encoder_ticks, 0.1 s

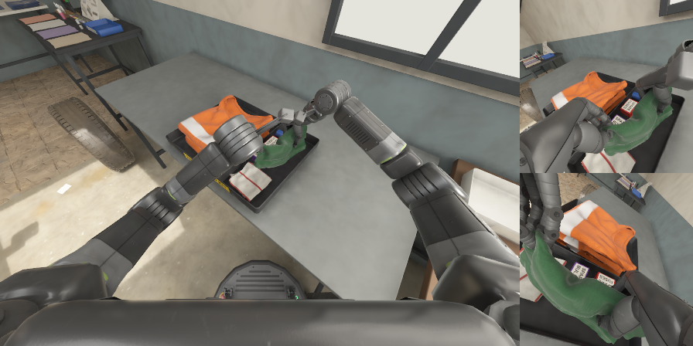R joints 62 30 -52 86 64 -76 3, 555 -110 104, -12 -1 -99, 75 66 -10, 8, tips 14 25 124, 20 50 126, 5 45 125, -12 50 120, -27 61 109. L joints 48 10 -49 120 9 -111 83, 459 -1 168, 18 -33 -93, -93 -37 -5, 0, tips 16 -46 122, 23 -58 126, 4 -52 124, -13 -50 122, -27 -52 110. Torso joints 283. Base. Head 0 52. Camera 91 -1 562, 58 0 -82, 0 -100 0
2759,2385,1460,3024,2773,1180,2081,8,14,25,124,20,50,126,5,45,125,-12,50,120,-27,61,109,2598,2161,1488,3417,2152,784,2987,0,16,-46,122,23,-58,126,4,-52,124,-13,-50,122,-27,-52,110,283,0,0,2048,2049,2640

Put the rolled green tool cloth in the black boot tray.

2778,2369,1455,2972,2802,1170,2010,0,17,47,118,20,36,120,5,41,123,-12,50,120,-27,61,109,2619,2154,1459,3398,2153,780,3029,0,21,-82,97,19,-31,113,5,-42,119,-13,-49,122,-27,-52,110,283,0,0,2048,2049,2640
